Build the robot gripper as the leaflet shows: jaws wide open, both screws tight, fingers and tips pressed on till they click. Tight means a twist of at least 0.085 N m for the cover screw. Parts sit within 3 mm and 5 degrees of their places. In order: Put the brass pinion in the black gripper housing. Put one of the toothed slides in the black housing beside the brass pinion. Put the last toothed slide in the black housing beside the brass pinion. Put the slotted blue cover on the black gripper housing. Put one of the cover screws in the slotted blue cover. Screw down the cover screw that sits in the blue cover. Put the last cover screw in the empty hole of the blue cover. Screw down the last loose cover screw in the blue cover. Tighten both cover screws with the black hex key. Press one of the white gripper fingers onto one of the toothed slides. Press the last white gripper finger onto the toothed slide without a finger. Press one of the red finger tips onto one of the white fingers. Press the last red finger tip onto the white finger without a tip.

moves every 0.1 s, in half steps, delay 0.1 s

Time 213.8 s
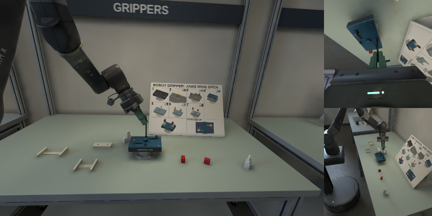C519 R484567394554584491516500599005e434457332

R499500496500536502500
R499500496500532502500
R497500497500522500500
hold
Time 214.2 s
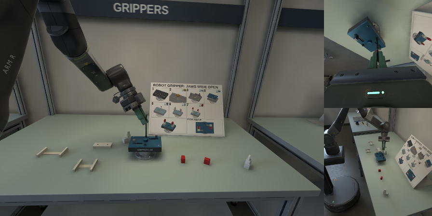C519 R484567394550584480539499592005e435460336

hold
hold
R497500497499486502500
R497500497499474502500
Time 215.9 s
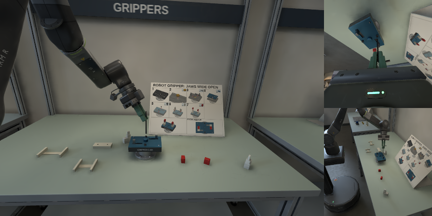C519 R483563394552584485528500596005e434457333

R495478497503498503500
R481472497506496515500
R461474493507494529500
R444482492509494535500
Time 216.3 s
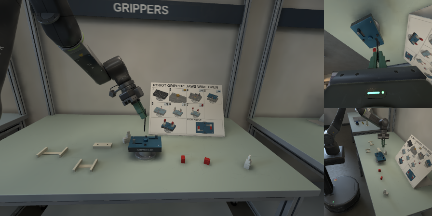C519 R482559394548587487527499596005e434455329

R432490491509492537500
R423498489509492537500
R418502486509492537500
R414504487508492539500
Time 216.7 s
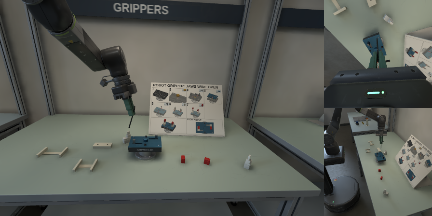C519 R468557392523597495521500598005e433449321

R414508485506492540500
R411512483506494538500
R409514484506494538500
R409514484506492538500
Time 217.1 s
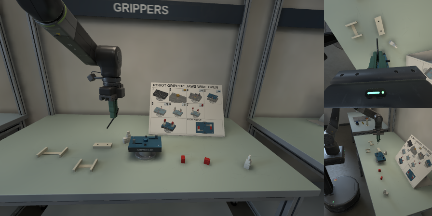C519 R449559389495600501516500599005e431446316

R409518482506492538500
R409520482504492540500
R411522481504492540500
R413526481504492538500
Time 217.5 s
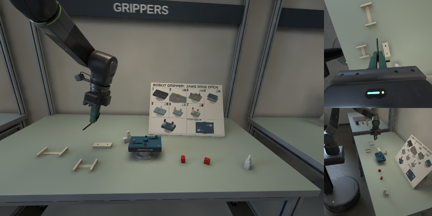C519 R429563385467594503510500600005e431446315

R413528481504492538500
R415532482502492539500
R419536483500492539500
R423542482500492539500
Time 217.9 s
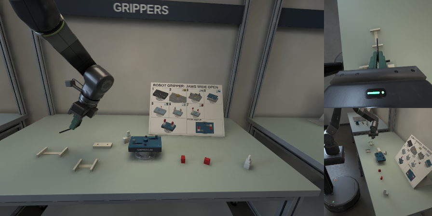C519 R410569382442581502504500600005e430449321

R430548483502492539500
R440560484500492539500
R453570487499494537500
R473568490500496525500
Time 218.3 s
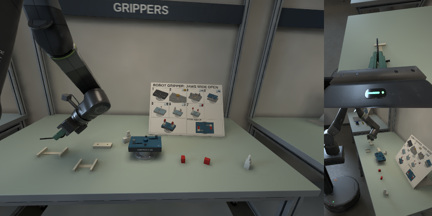C519 R394580378421561498497500600005e431460336

R492556494499498511500
R499536496
R501522498500500500500
hold
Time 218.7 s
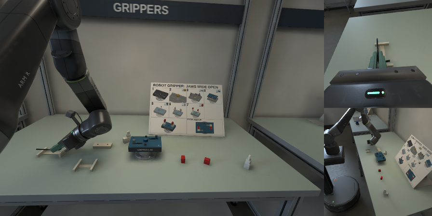C519 R391592378415552496496501600005e433472348

hold
hold
R500500498
R500502498
R500504498
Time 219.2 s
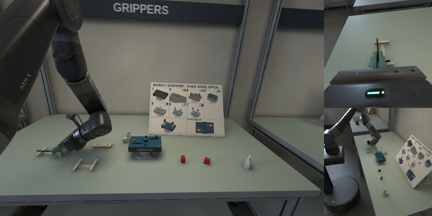C519 R391593378415552496496500600005e433473349

R500506498
R500506498
R500506498
R500506498
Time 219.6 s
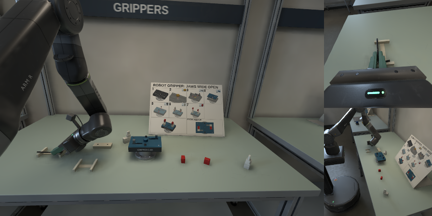C519 R391594378415552496496500600005e433474350

R500498498
hold
hold
hold
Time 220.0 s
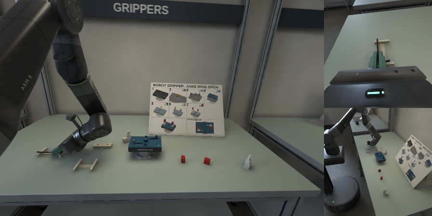C519 R391594378415552496496500600005e433474350

hold
hold
R500500498500500500514
hold
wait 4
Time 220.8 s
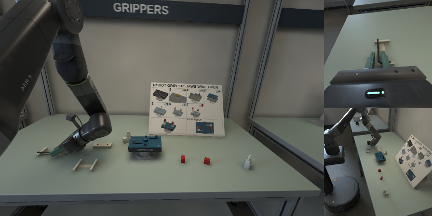C519 R391594378415552496496500600019e433474350

R501494498500500500491
R501482498
R500470498
R500462498500500500515
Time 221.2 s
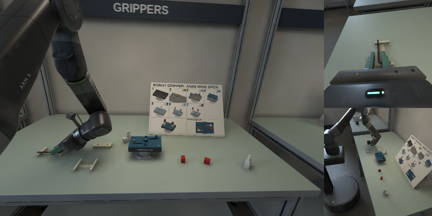C519 R391593377415552496496501600019e433473349

R500460498500500500505
R500470498
R500482500
R500492500
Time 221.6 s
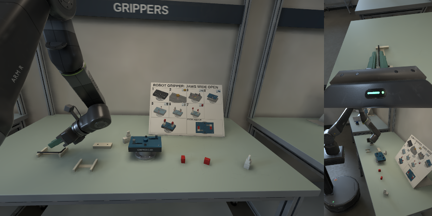C519 R391585377415552496496501600019e432467344

hold
R500498498
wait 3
R504490499502504500500
R510478499502512500505
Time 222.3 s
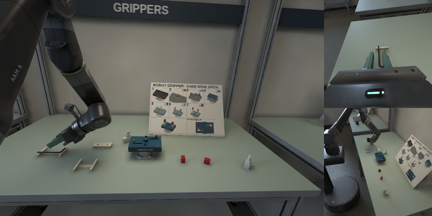C519 R391584378415552496496501600024e432467343

R531468498500524498500
R553462499500532498500
R574462500500536498500
R586468499500538498500
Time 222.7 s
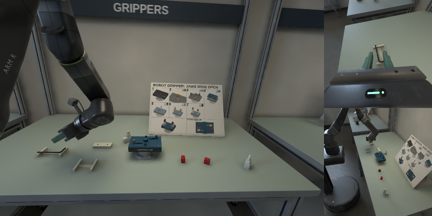C519 R399577378416553513516500599029e437460336

R596474496500538498500
R604478494500538498504
R608482495500536498500
R608484495499536496500
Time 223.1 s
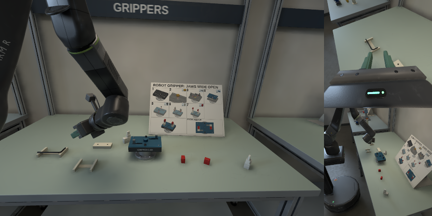C519 R422572378424554536543500590033e448453325

R610486495499536496500
R610488493500534498504
R612490494498534499500
R612492494498534499500
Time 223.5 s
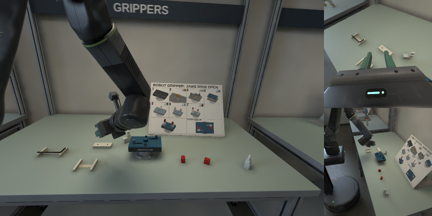C519 R446569377437556554566500575037e457450315

R610492493500534498500
R612494492499534496503
R612496492497534497500
R612496492498534499500
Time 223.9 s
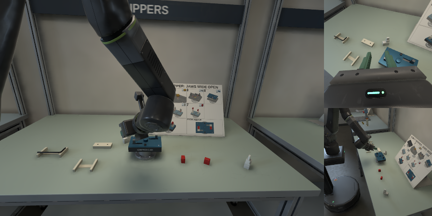C519 R472568376454557568583500556040e465450308

R612496492498534499500
R612498492498534499503
R612500492500534498500
R613500492500534498500
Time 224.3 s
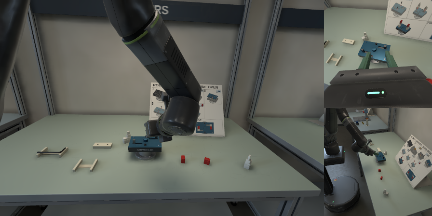C519 R497567375473559576594501533043e472451304

R613500490498534499500
R611502490498534499504
R611504490498534499500
R613506490498534499500
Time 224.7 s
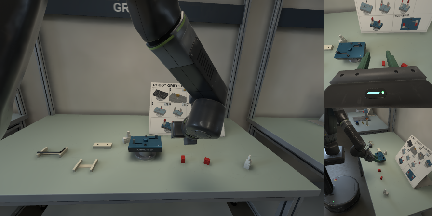C519 R522568373493560580600501508047e480453301

R613506490498534499500
R613508490498536499500
R613510490498538499500
R611512490498538500500
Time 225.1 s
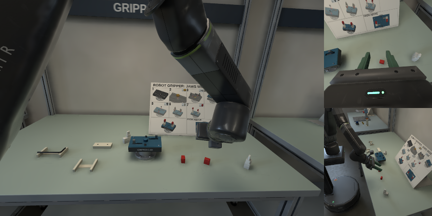C519 R548570371514561578598500482047e487458301

R609516491498538500500
R607518489496538499500
R599520491496538499500
R587524494498538500500
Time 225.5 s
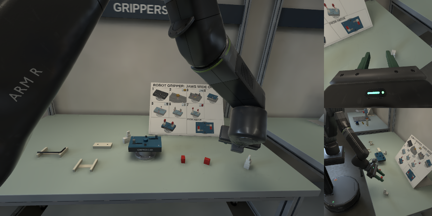C519 R572574369535563569589500455047e494464303

R569528495498534500500
R548528496498528499500
R527520499500520498500
R509512502500512500500
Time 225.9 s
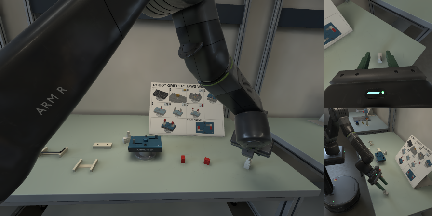C519 R587580368549564559576500435047e499471308

R500506502500506500500
R498504500
hold
hold
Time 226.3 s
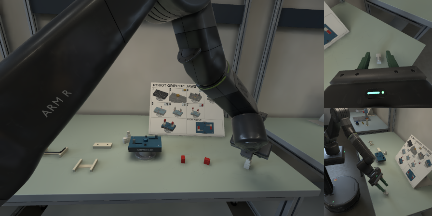C519 R588581369552564557574501432047e499473310

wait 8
R496498499
hold
R498496499
hold
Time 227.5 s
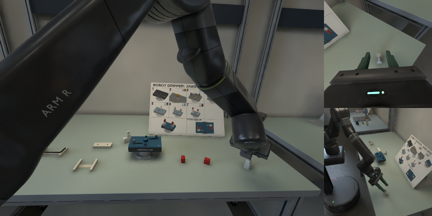C519 R587581369552564557574500432047e499473310

R500500500500502500496
R503508505
R509518512500500500492
R512532514
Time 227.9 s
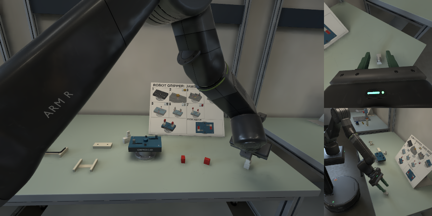C519 R588583370552564556573500432040e500474311

R509540512
R506542509
R503536503500500498500
R500526498
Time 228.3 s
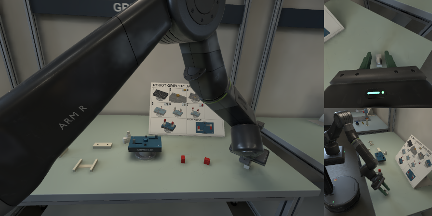C519 R590592373552564556573500432039e504481314

R497514497500500500503
R498506499
hold
R498498499500500500495
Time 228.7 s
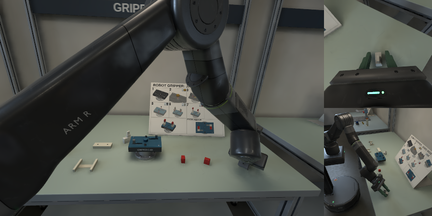C519 R590595373552565556573500432042e506483315

hold
hold
hold
hold
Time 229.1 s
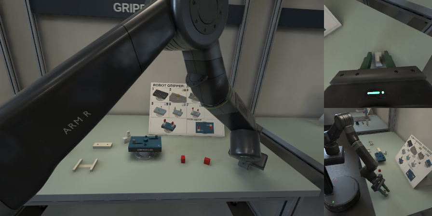C519 R590595373552565556573500432036e506483315

hold
R498498499500498500464
hold
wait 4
R498486499
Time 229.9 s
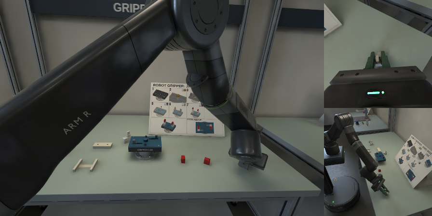C519 R590595373551565556574500433018e506483314

R494470500502498500500
R472444505500490498500
R447426511500482500500
R422428518500478500500
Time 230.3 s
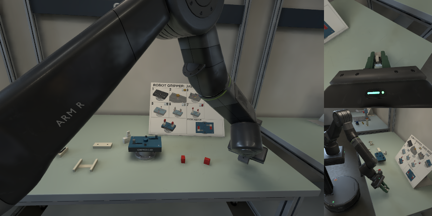C519 R587586374549564559577499437018e503479313

R408442521500478500500
R401454523500478500500
R397460524500476502500
R393466525500476502500
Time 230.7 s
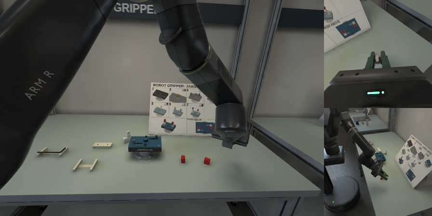C519 R566575378539564566587499450018e491466310

R392472523500478500500
R392476523500478500500
R390478524500478500500
R390482524500478502500
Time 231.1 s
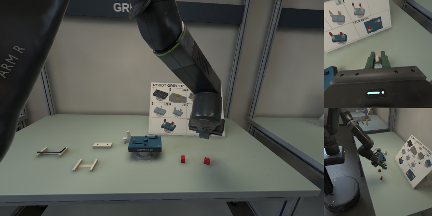C519 R543569383527564571594499465018e480457308

R389486524500478502500
R390490524500476500500
R389494524500476500500
R389500524500476500500
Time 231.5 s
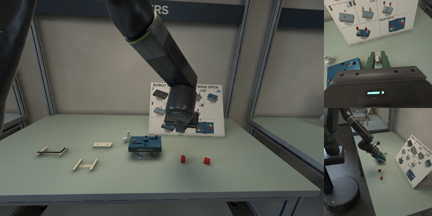C519 R519566388515565575598499482018e470451308

R394508521500474500500
R411522516500474502500
R435532512500478502500
R465528507500486500500
